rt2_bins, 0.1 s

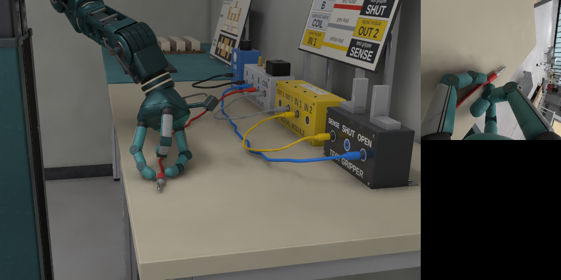R 167 -244 838, -13 -66 -74, -80 -37 47, 22, tips 0 -17 145, -19 -11 99, -16 9 153. Base. Camera 65 -1067 1145, 21 93 -29, 98 -22 1

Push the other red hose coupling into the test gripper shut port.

0 128 128 128 128 128 128 215 128 131 129 128 128 128 128 128 128 128 128 128
